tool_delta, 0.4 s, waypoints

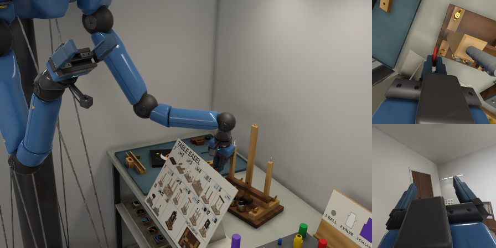R -192 178 816, 62 -59 -51, -64 0 -77, 94. L 158 784 1382, -4 98 20, 76 16 -63, 13. Base. Camera 943, 1 40 92, 100 -3 0

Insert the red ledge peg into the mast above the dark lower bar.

R500500500 L494586520485537500487 B500500500
